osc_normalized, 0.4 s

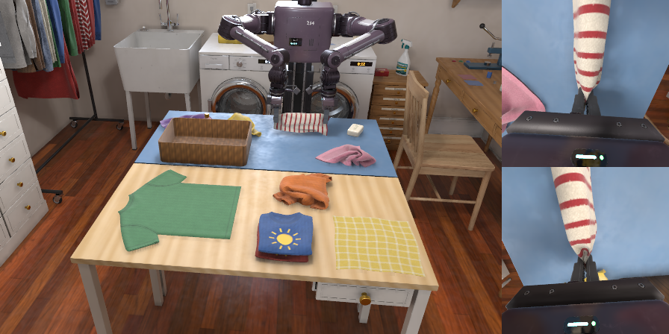R 504 -103 70, 0 0 -100, 100 1 0, 4. L 493 122 70, 0 0 -100, -100 -1 0, 4. Base. Camera 2268 -43 870, -85 -8 -51, -10 99 0

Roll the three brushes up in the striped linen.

[0.067, -0.028, -0.019, 0.000, 0.000, 0.000, 0.92, 0.073, -0.028, -0.020, 0.000, 0.000, 0.000, 0.93, 0.000, 0.000, 0.000]
